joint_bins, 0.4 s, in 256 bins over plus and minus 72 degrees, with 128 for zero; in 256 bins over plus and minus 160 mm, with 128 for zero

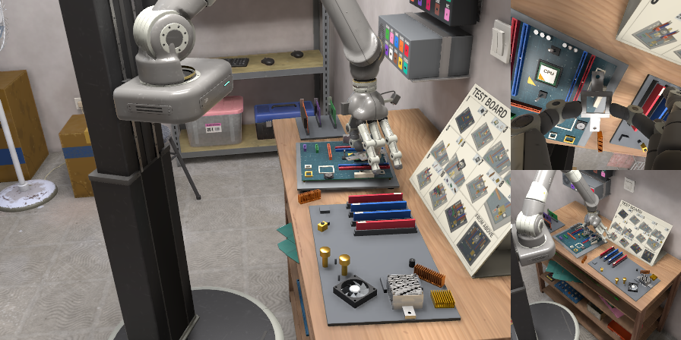R joints -51 46 -29 114 29 32 40, 507 191 86, 5 -7 -100, 61 -79 8, 41, tips 0 -33 158, 30 113 165, 0 31 160, -30 113 166. Torso joints 878. Base. Camera 713 -1104 717, -33 83 -46, 94 34 -7

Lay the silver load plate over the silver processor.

105 136 117 119 132 143 167 44 128 128 128 128 128 128 128 128 128 128 128 128 128 128 128 128
